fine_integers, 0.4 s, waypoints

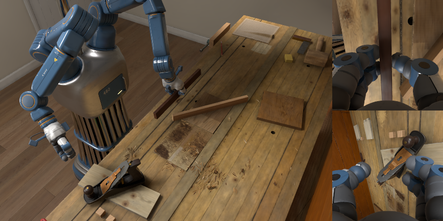R 419 -459 220, 73 -19 -66, -64 16 -76, 48, tips 0 -36 116, 15 34 117, -15 34 117. L 495 134 94, 11 34 -93, 99 0 12, 9, tips 0 15 115, 15 -17 118, -15 -18 117. Camera 1050 -720 1013, -41 56 -72, 83 56 -4
41871,-45880,21986,-15160,19548,-8954,4781,0,-3599,11567,1524,3447,11700,-1532,3436,11732,49477,13381,9437,-20501,-21006,-4870,942,0,1458,11458,1461,-1726,11784,-1543,-1763,11738

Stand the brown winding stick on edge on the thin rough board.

41899,-45878,21972,-15164,19552,-8951,4808,0,-3623,11486,1514,3467,11700,-1521,3420,11735,55192,5559,9702,-24914,-16957,-4785,0,0,-342,10158,1561,274,10484,-1515,-14,10624
